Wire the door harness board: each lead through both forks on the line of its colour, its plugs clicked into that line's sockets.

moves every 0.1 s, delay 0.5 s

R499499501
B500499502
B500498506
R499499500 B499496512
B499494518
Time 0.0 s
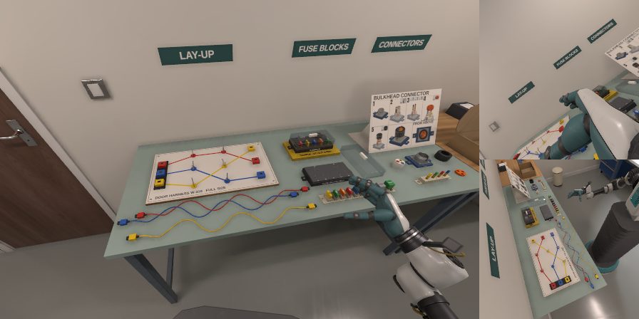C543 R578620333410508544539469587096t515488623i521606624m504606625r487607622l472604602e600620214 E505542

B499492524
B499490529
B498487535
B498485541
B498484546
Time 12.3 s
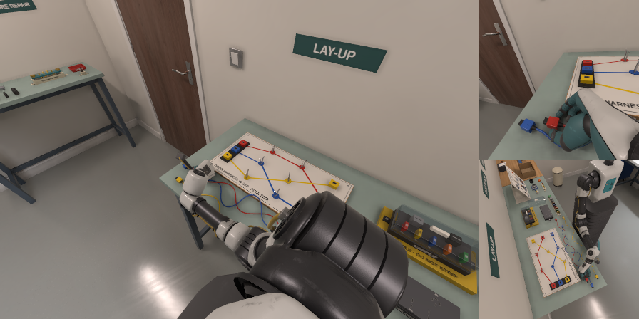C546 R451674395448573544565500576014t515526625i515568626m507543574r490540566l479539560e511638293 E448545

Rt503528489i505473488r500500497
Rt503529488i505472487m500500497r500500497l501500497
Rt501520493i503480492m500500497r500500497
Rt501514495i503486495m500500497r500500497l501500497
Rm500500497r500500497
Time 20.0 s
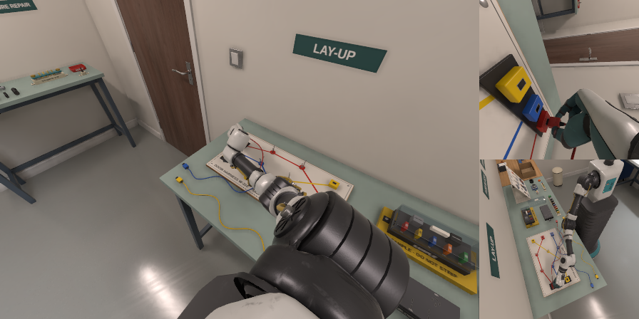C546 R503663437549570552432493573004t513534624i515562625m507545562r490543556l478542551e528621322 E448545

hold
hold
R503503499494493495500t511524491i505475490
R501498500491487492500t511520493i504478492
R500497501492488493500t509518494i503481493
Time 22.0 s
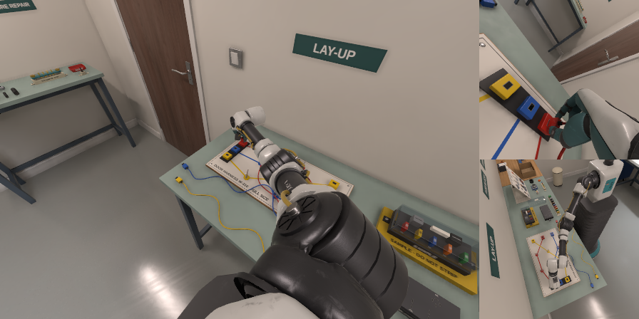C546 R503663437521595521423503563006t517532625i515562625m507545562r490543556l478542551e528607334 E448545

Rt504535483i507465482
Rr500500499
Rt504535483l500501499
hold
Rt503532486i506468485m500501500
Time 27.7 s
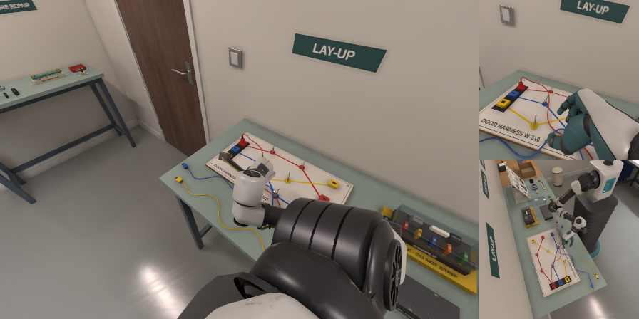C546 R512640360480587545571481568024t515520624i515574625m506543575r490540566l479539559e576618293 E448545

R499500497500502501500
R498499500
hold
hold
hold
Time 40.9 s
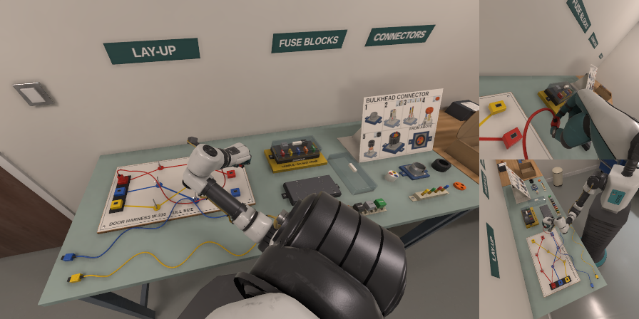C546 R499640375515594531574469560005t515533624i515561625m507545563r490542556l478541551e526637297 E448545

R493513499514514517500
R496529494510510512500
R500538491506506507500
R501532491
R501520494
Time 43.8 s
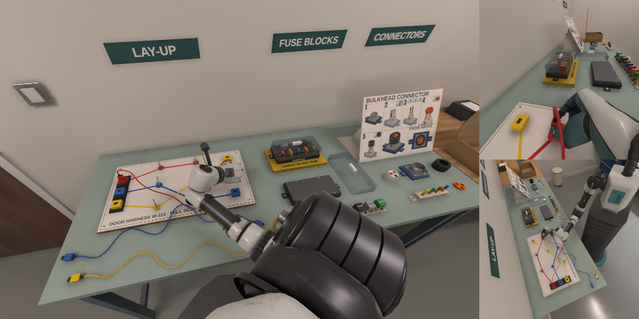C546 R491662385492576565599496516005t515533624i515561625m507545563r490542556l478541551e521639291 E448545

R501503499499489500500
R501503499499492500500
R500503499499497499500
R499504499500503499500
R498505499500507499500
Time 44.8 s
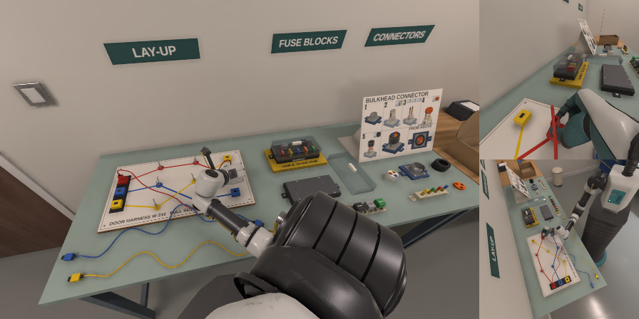C546 R491663386486575565595493529005t517533624i515561625m507545563r490542556l478541551e527640289 E448545

R499493499499507503500
R499490499499507503500
R498491499
R499494499500502501500
hold
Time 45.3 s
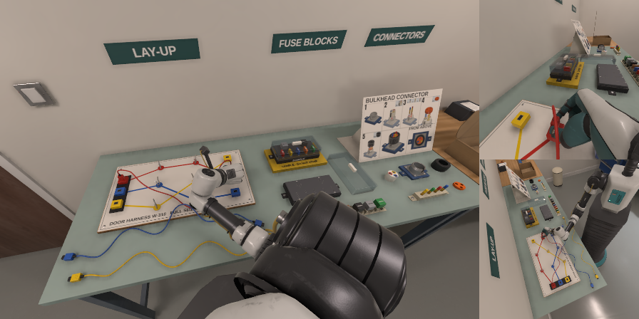C546 R491663386489575565597494523005t516533624i515561625m507545563r490542556l478541551e524640290 E448545

hold
R500499499
hold
hold
R500499499
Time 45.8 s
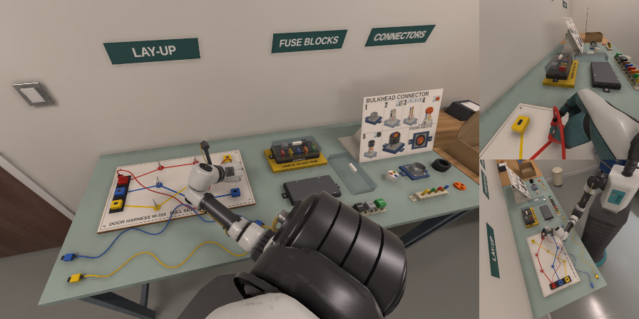C546 R491660385492575565599497516005t516533624i515561625m507545563r490542556l478541551e521639292 E448545

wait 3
R500501501499496501500
R500504502498492501500
R501506501499492499500
R500506499500496498500
R499504499
R499504499500500499500
R499504499500496499500
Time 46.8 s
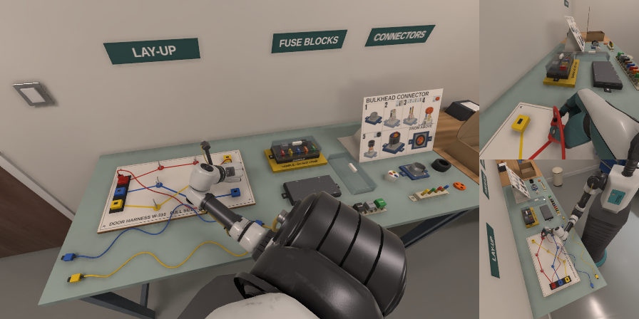C546 R491661386489576564598498519005t516533624i515561625m507545563r490542556l478541551e522639292 E448545

R500504499499492499500
R501504500499489499500
R501504500499489500500
R500504499499492500500
R499505499t500530487r500501499l500501500
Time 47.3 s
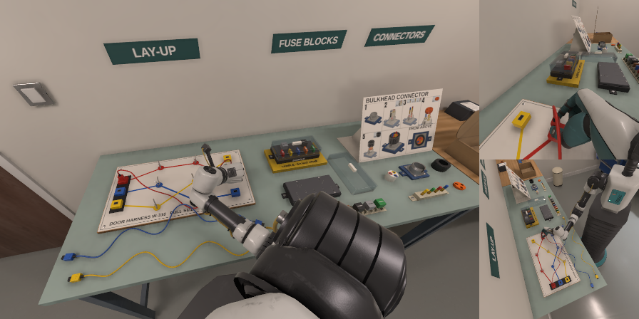C546 R491663387487576564597496525005t516533624i515561625m507545563r490542556l478541551e525640291 E448545

R498505499499503499500
R498506499500507499500
R498506499499506499500
hold
R499506500499501500500
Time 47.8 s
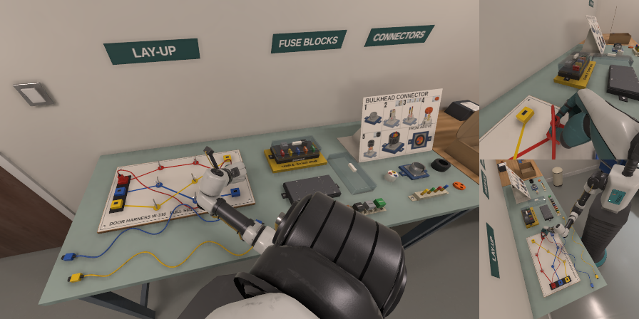C546 R491663387478576561592495539005t517533624i515561625m507545563r490542556l478541551e531640290 E448545

hold
hold
hold
R499502499498503501500
R499498499498506502500
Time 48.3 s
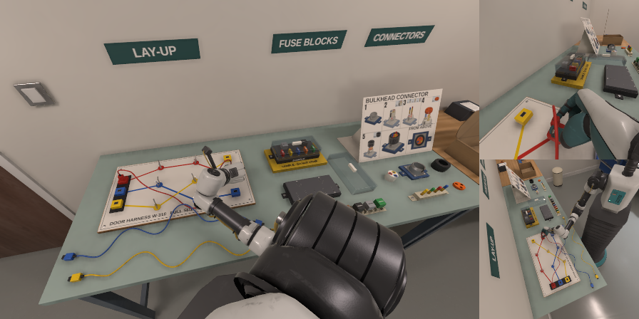C546 R491663387483576563594494533005t517533624i515561625m507545563r490543556l478542551e529640290 E448545

R499494499498507503500
R498491499499507503500
R498491499
hold
hold
R500498499
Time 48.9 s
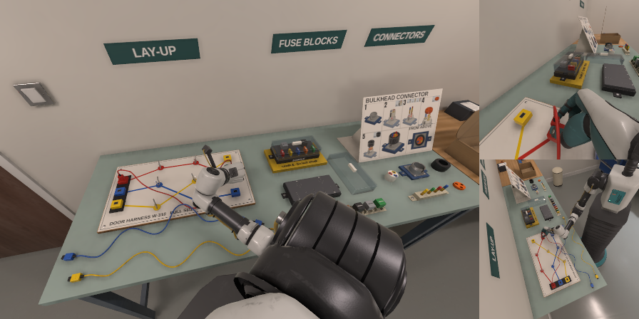C546 R491663386484576563595496530005t516533624i515561625m507545563r490543556l478542551e527640291 E448545

hold
R500499499499502501500
R500502499499506501500
R500504499500506501500
R499506499500503499500
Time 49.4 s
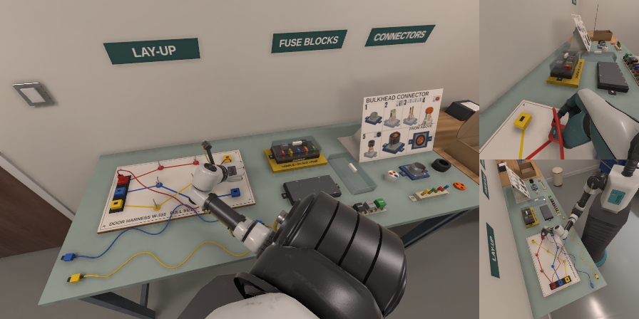C546 R491661386486576563597499524005t513533624i515561625m507545563r490543556l478542551e525639292 E448545

R499506499500501498500
R499504499
R500504499500498499500
R501504500500493499500
R501504500499490499500
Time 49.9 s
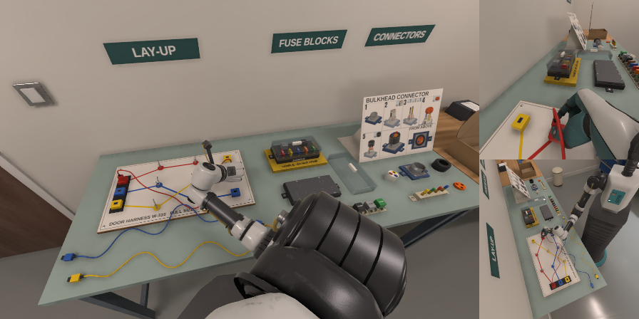C546 R491662386488577563598500518005t513533624i515561625m507545563r490543556l478542551e523639292 E448545

R501504500499488499500t504529487i506469485
R501505500499490499500
hold
R499505499499500500500
R498505499499505499500
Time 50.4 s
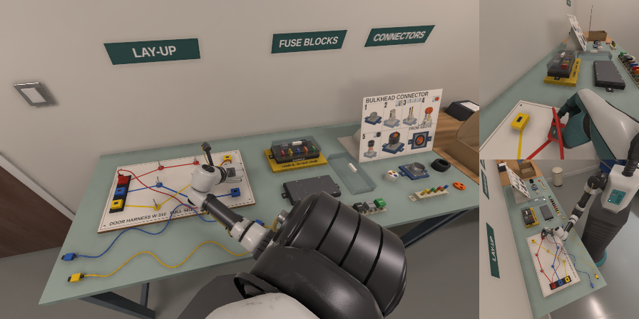C546 R491663387488576564598497521005t514533624i515561625m507545563r490543556l478542551e524639292 E448545

R498506499499506499500
hold
hold
R500501500499503501500
R499497500499506502500
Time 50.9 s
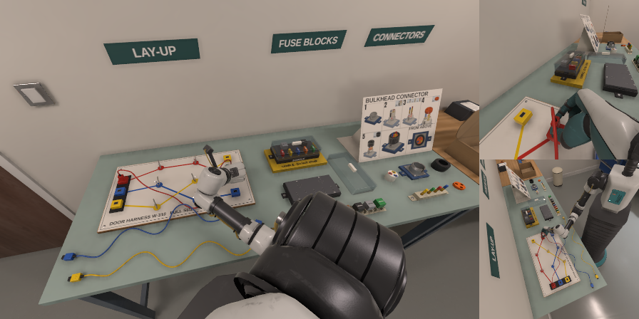C546 R491663387482576562595497532005t516532624i516561625m507545563r490543556l478542551e529640291 E448545

R499494500498507503500
R498491499499507503500
R499491499
R499494498500502501500
hold
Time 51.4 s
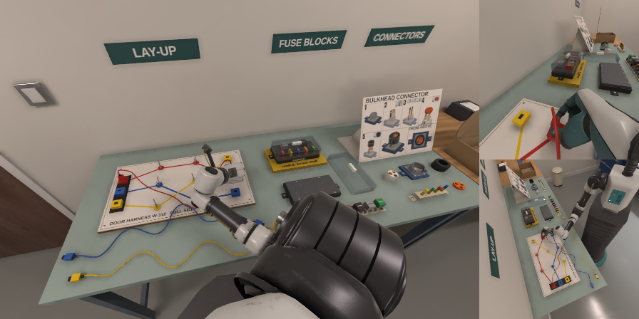C546 R491663387486576563596496526005t515533624i516561625m507545563r490543556l478542551e526640291 E448545

hold
Rt505530488
R499501499500501500500
R497504497500503499500
R496506496501504498500
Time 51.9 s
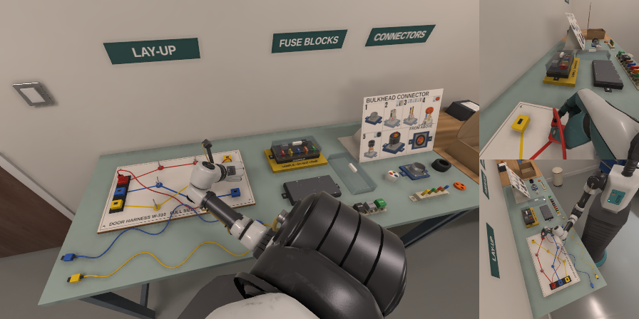C546 R491661386489577563598500517005t514533624i516561625m507545563r490543556l478542551e523639293 E448545

R497506497501502498500
R499506499500500498500
R500504499500500498500
R500503499500498498500
R500503499500494499500
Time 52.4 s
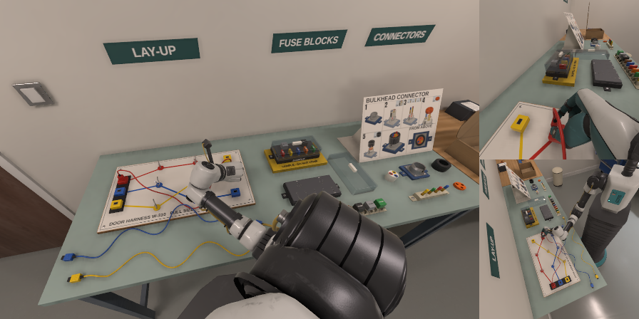C546 R491661386490577563599500515005t515532624i516561625m507545562r490543556l478542551e522639293 E448545

R501503499499490499500
R501504499499488500500
R501503500499490500500
R501503500500494499500
R499503499500500499500
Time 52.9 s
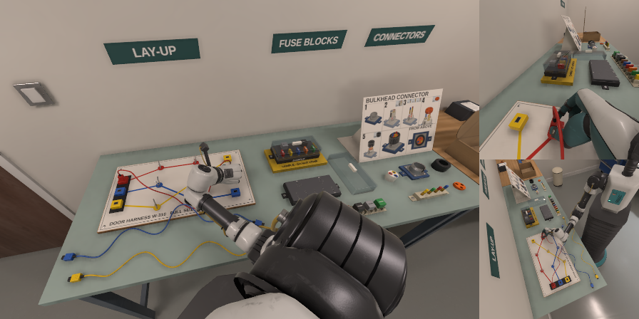C546 R490663386493576564599497514005t516532624i516561625m507545562r490543556l478542551e520639292 E448545

R498504499499505499500
R498504499499506499500
hold
hold
R500507499499499499500
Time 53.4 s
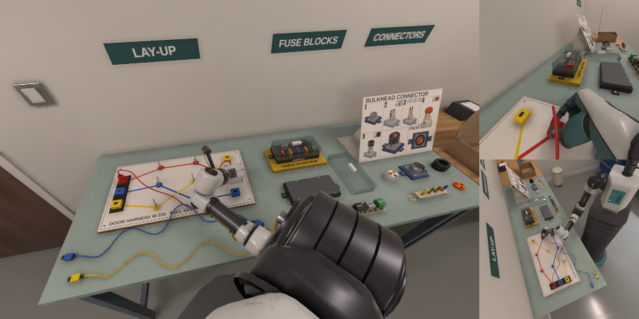C546 R490664386484576563596496529005t517532624i516561625m507545562r490543556l478542551e526640290 E448545

R500510499499497498500
R500510499
R500509499499499498500t500530487i505470486
hold
hold
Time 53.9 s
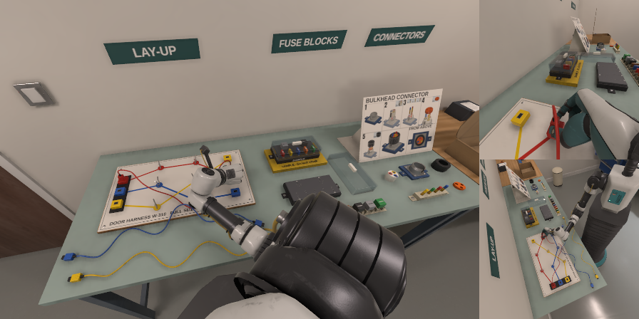C546 R490664386489576564597495523005t517532624i516561625m507545562r490543556l478542551e523640291 E448545

R499503500498507504500t498527489i504472487
R499498500497513507500t497522492i503476490
R498498501498511506500t497519493i503479492
R499498501498505502500t498518494i498481493
R500497501492501498500t499517495i494484494
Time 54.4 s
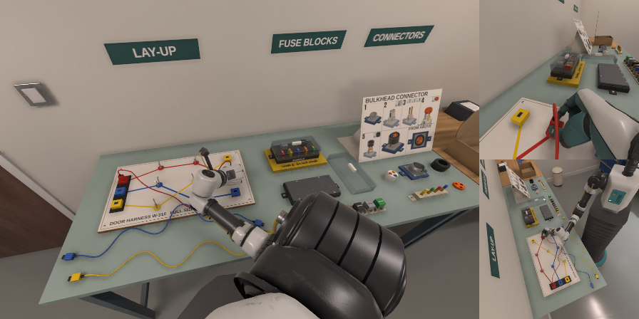C546 R490665386489576564596492526005t519533624i516561625m507545562r490543556l478542551e524640290 E448545

R500497501485500497500t502516495i498485494
R499498501480500496500t504515496i502486495
R499498502479500495500t503516495
R499499502480500495500
R499499502481500496500t502515496
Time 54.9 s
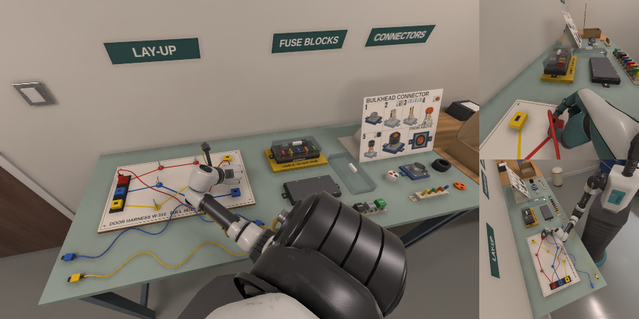C546 R490664386491577564599500513006t515532624i520560626m507545562r490543556l478542551e521639292 E448545

R499499500487500498500
hold
hold
Rt501518494i502483494m500500501r500500501
Rt503529488i505473488l501499501
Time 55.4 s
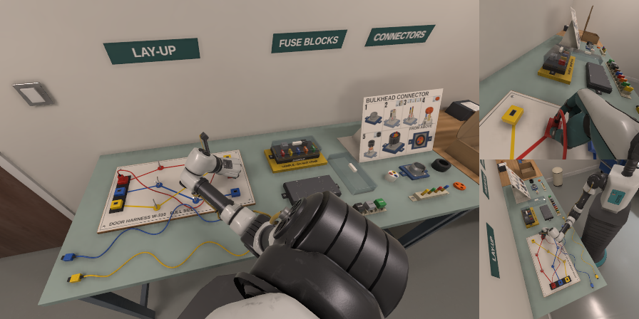C546 R490664386497592539599497514006t515531624i516561625m507545562r490543556l478542551e514635302 E448545

Rt504537483i507466482
hold
Rr500500499l500501499
hold
Ri507465482
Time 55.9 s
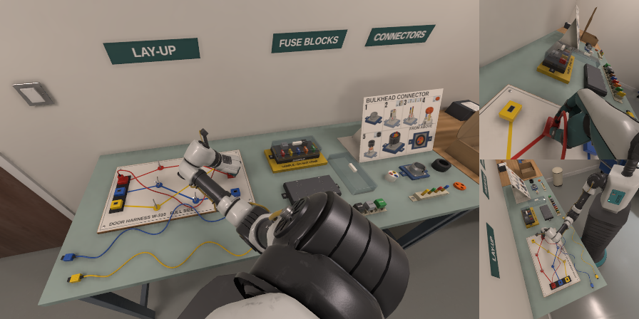C546 R490663386499596528599497514006t515531625i516561625m507545563r490543556l478542551e512633305 E448545

R500501498
R500504498
R499507498
R499510498
R499513499
R499515499
R499515498
R499515498
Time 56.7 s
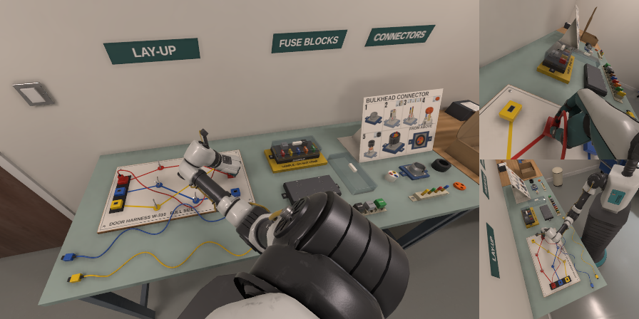C546 R490664386499596528599497514005t515532624i516561625m507545563r490543556l478542551e512633305 E448545

hold
hold
R499506499
R499502499
R500498500
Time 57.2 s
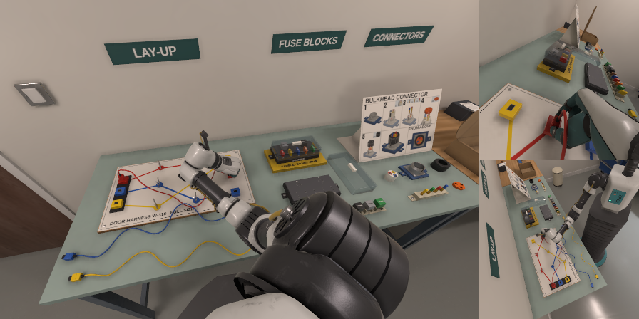C546 R490666387499596529599497514005t515533624i516561625m507545563r490543556l478542551e512633306 E448545

R500495500
R500495499
R500495499t505537482m500500499r500501500
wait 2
Rt504533485i506468484m499500501r500500501l500499501
R500495497501500500500t503516494i503485493m499499504r500499502l501498502
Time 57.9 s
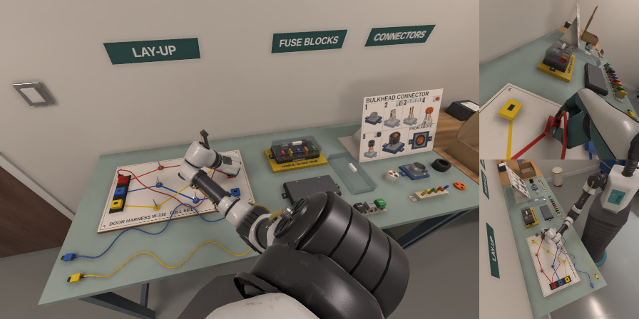C546 R490665386499596527599497514005t515533624i516561625m507545563r490543556l478542551e512633305 E448545

R500494491503500500500t501495499i500505499m500499509r500499505l500499505
R500490484507500500500t501487500i499513500m500499506r500498505l501499505
R500479473513500500500t500486500i499514500
R500470468518499500500i499509500m500500502r500500502l500500502
R500459472519495501500t500497500i500502500m500500504r500500502l500500502
R498454483516488501500
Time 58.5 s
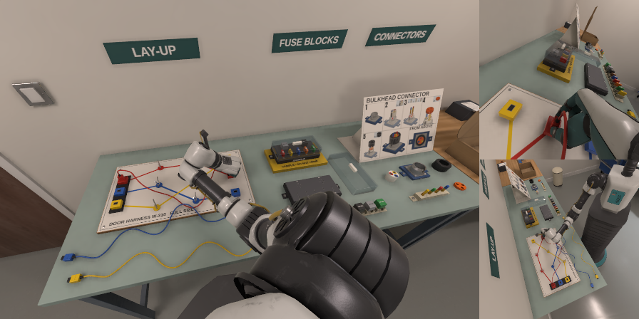C546 R490665385499596528599497514006t515532624i516562625m506544565r490542558l478541552e512633305 E448545

R495461499509480500500r500500502
R492473511503474499500r500500502l500500501
R490482517499471499500
R488486516498470499500r500499501l500499501
R487488513497470499500r500499501
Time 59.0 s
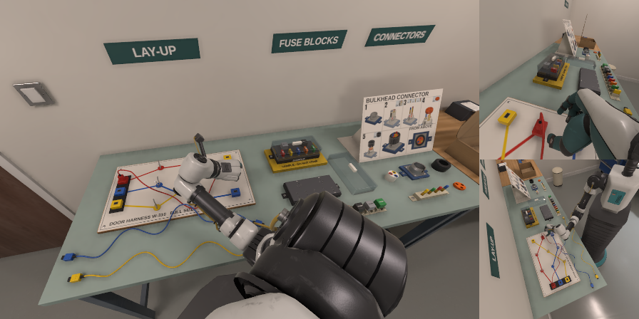C546 R490651375496586551598494517025t515519624i515575625m506543573r490541563l478540558e517639293 E448545

R486490510497470499500l501499501
R485491508498470499500
R485493507498470499500
R484495505498471499500
R484497504497471499500
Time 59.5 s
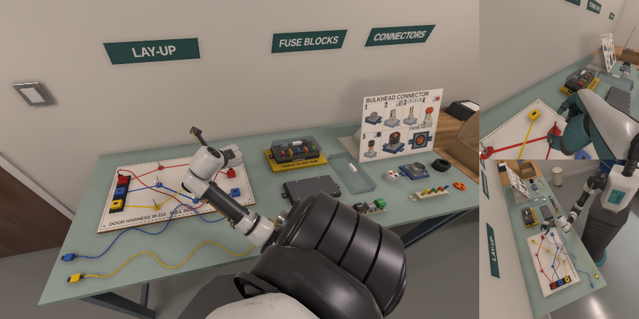C546 R485640381474584547581493559025t515519624i515574625m506543574r490541565l478539559e528638294 E448545

R483499502497470499500
R483500500497470499500
R483503498497470499500
R483505497497471500500
R486505497498476500500
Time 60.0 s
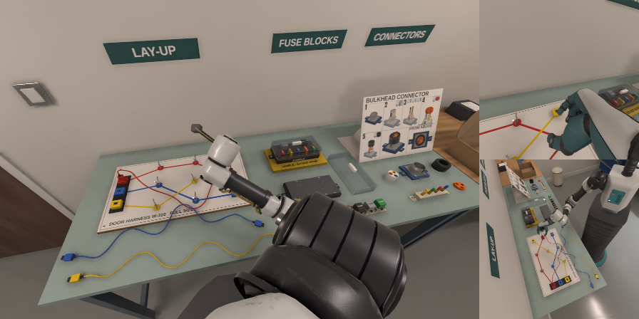C546 R476637384457587525541494591025t515519624i515574625m506543574r490540566l479539560e546630305 E448545

R489504498499483500500
R494502499499491500500
hold
hold
hold
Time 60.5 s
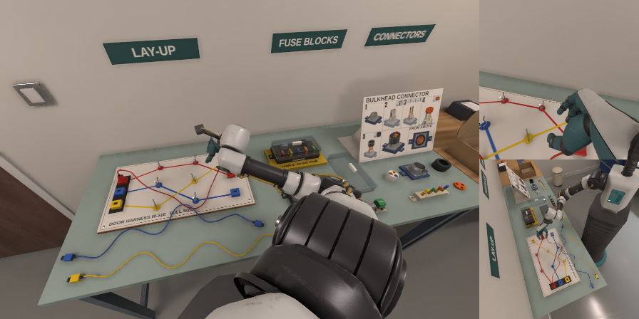C546 R468639382453588496491499600025t515519624i515574625m506543574r490540566l479539560e560614317 E448545

B501503498
B506511494
B512523488
B518534483
B523544478
B527551475
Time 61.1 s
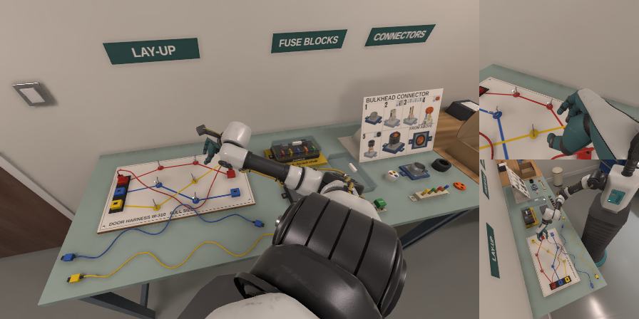C546 R466640382454588490479500598025t515519624i515574625m506543574r490540566l479539560e562611319 E448545

B529556472
B529556472
B529553472
B527550474
B523543478
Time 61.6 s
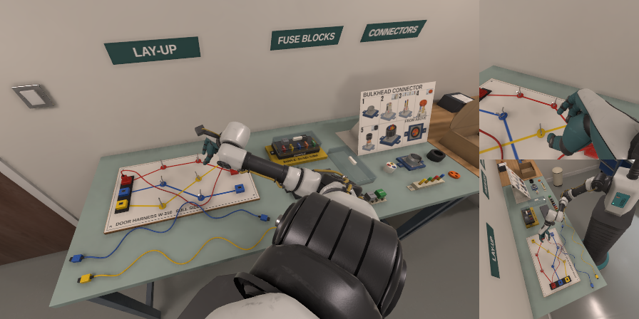C546 R465639381454588490479500598025t515519624i515574625m506543574r490540566l479539560e559612318 E448545

B517533483
B512522488
B505510494
hold
hold
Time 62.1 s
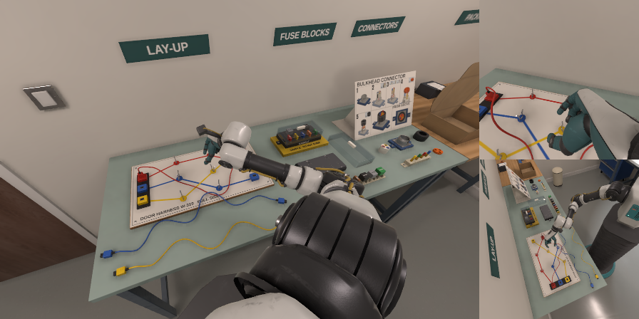C546 R467640382454588490479500598025t515519624i515574625m506543574r490540566l479539560e562611320 E448545

hold
hold
hold
hold
hold
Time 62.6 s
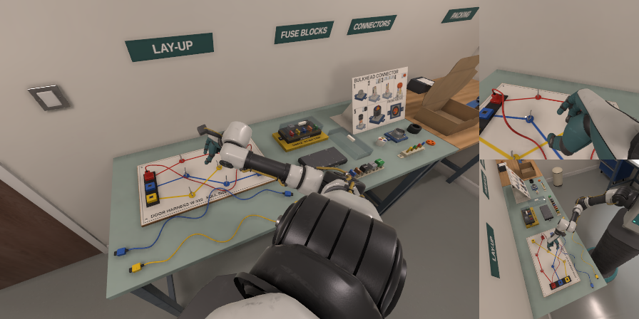C546 R467640383454588490480500598025t515519624i515574625m506543574r490540566l479539560e564610320 E448545

hold
R500499500
hold
hold
Rt500498501i500503501
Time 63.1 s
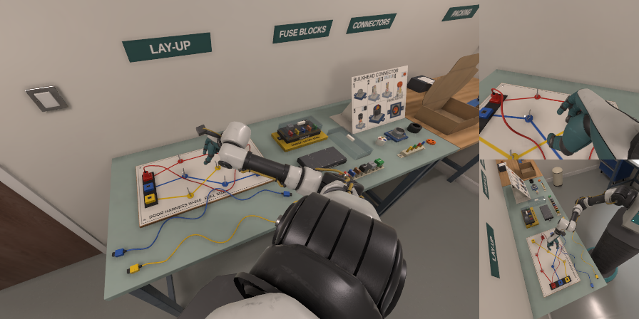C546 R466640382454588490479500598025t515519624i515574625m506543574r490540566l479539560e562611319 E448545

Rt499490502i499512502
Rt499479501i499523500
Rt500474498i500525497
Rt501480497i501518497
hold
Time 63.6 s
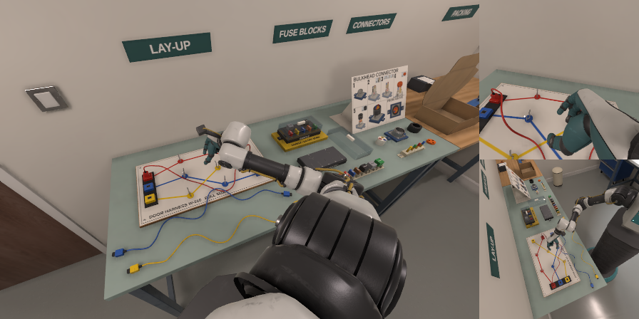C546 R466640382454588490479500598025t515519624i515575625m506543574r490540566l479539560e561611319 E448545

hold
hold
hold
hold
Rt500502500i500499500
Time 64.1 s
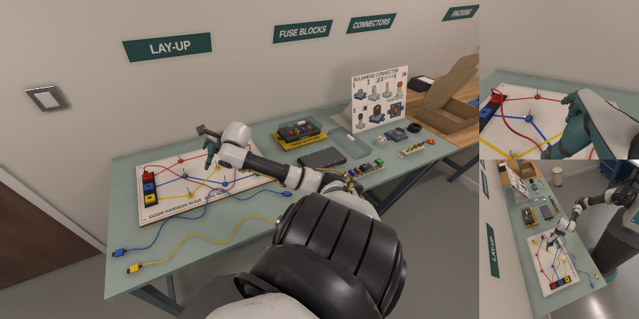C546 R466640382454588490479500598069t515491624i515605624m506543574r490540566l479539560e561611319 E448545

R499500496502504497500t500515501i500488501
R498502493504509493500t500517498i500488501
R497504489506514489500t500515493i500490498
R497506487506518485500t500513486i500491489
R496507486503521483500t500510486i500488482
R496508485499522482500t501512490i501490485
R496509486495523482500t501511495i501490493
R496511486492522482500t501507498i501490499
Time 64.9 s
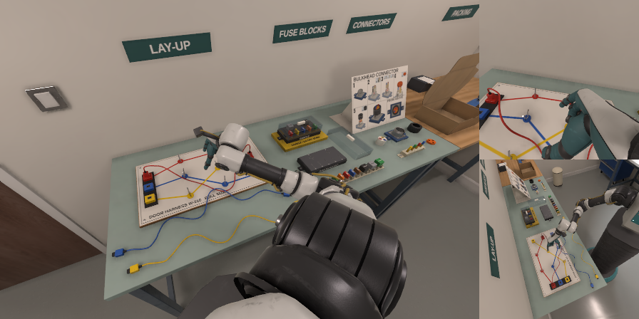C546 R466640381457590495485499599052t516501624i515593626m506543574r490540566l479539560e557617316 E448545

R497521490493516486500i500495500
R498535494495509492500t500499500i501495500
R501538497t500499500
R501530498t500502500
R501516498t500504500
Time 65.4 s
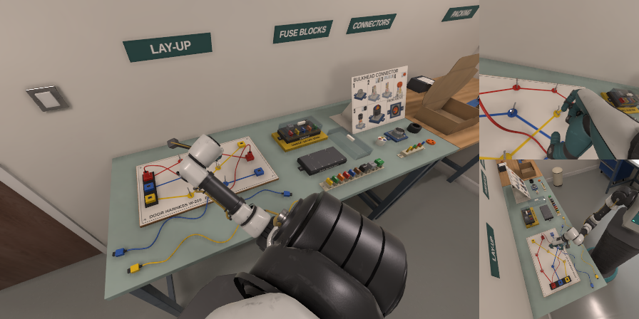C546 R467644376483598507518496598023t517521607i516575608m506543574r490540566l479539560e521637299 E448545

Rt500501500i500498499
Rt501505498i501494497m500500498r500500498l500501498
R499498499t500500499i500499500m500500501r499500500l500500499
Rt500501500i499502501m500500501
Rr500500501l500500501
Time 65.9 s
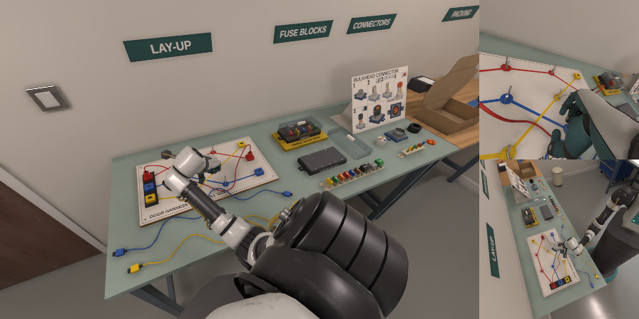C546 R466659373496600501533500595016t517524606i518567608m506543574r490540566l479539560e511638293 E448545

Rt500501501
R499503500
R497509500
R495517500
R494523501
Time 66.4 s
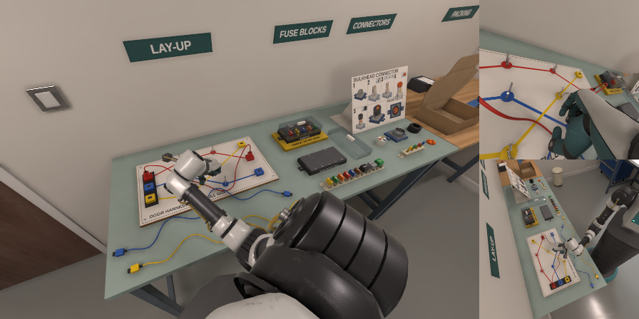C546 R466661373496600501533500595012t517527605i518565607m506543574r490540566l479539559e512638292 E448545

R496525501
R498523500
R500516499
R500509499
R500503499
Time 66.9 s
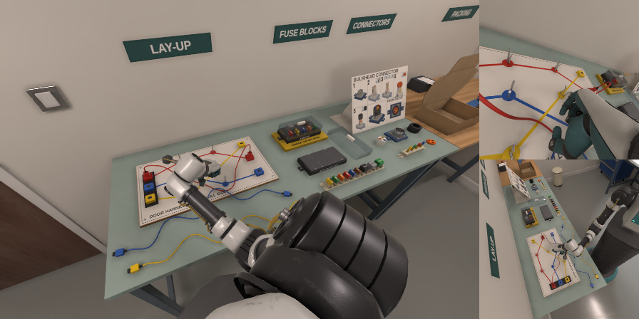C546 R465665373496600501533500595012t517528606i517566608m506543574r490540566l479539560e511639291 E448545

hold
hold
Rt500505500i500495500
hold
hold
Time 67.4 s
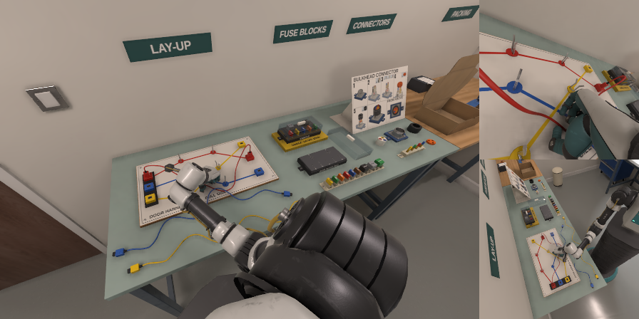C546 R464675374496600501533500595012t517528606i517566608m506543574r490540566l479539560e511639290 E448545

Ri500495500
hold
Rt500502500i500495500
Rt500503500i500495500
hold
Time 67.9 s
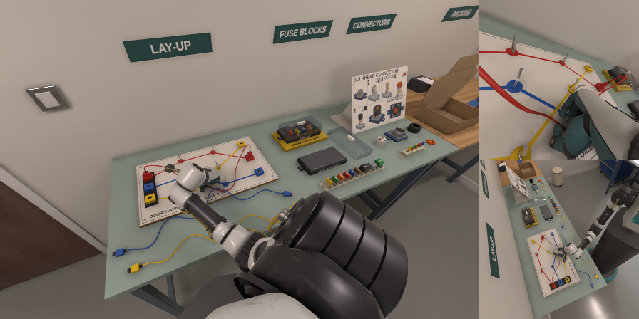C546 R464675374496600501533500595005t517532606i518562607m506543574r490540566l479539560e511639290 E448545

Rt500503500i500496500
Ri500496500
Rt500503500i500496500
Rt500503500i500496500
Rt500504500i500496499
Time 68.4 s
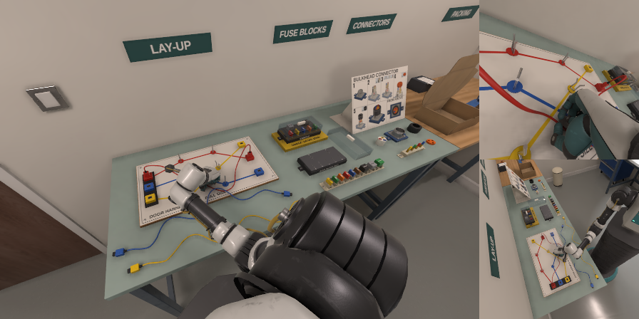C546 R464675374496600501533500595000t517535606i519556608m506543574r490540566l479539560e511639290 E448545

Rt500505499i501495498
Rt500502499i500498499
Rt501504497i501495497m500500499r500500499l500500499
Rt501507496i501493496m500500497r500500497l501500497
Rt501508495i502492495
Rm500500497r500500497l501501497
Rm500500497r500500497
Rm500500497r500500497l500500498
Rm500500497r500500497l500500498
